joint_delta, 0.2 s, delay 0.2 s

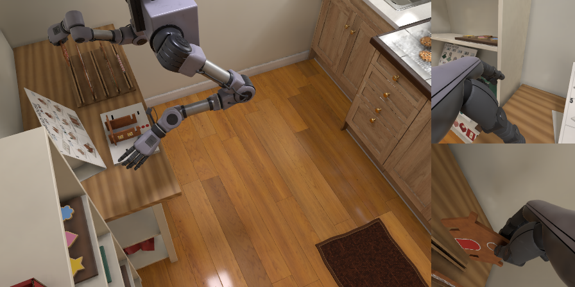R joints -2 23 126 -11 -86 -6, 429 -455 278, 0 -59 -81, 100 -1 0, 2, tips 15 38 124, 21 55 125, 5 54 125, -12 43 56, -28 40 51. L joints -52 8 138 -35 -28 90, 297 301 244, 63 -29 -72, -63 -74 -25, 96, tips 15 12 123, 26 -105 124, 5 -106 125, -16 -106 122, -40 -102 103. Torso joints 713. Base. Camera 298 1185 1425, -23 -54 -81, -92 40 -1

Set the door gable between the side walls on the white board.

R500496500497500498498t502517494i499492497m500492496r500500500l500500500 L497512498489499520500 B460600498
